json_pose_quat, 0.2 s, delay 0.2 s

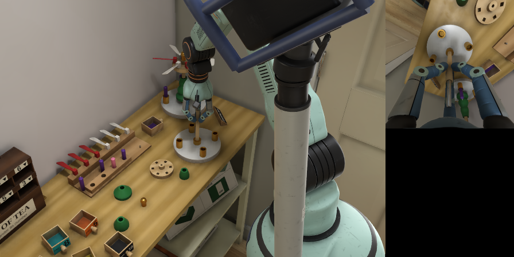R 391 -206 910, -1 0 -100, 100 0 -1, 7, tips 0 -12 147, 9 6 146, -9 5 147. Base. Camera -197 725 1815, 41 -63 -65, -83 -55 1
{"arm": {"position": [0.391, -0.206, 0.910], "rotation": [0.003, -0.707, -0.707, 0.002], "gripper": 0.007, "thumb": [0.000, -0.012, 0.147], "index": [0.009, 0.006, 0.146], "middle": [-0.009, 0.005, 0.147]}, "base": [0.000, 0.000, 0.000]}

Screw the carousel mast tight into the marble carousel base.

{"arm": {"position": [0.391, -0.205, 0.910], "rotation": [0.004, -0.738, -0.675, 0.002], "gripper": 0.000, "thumb": [0.000, -0.002, 0.142], "index": [-0.002, -0.001, 0.140], "middle": [0.003, -0.002, 0.139]}}
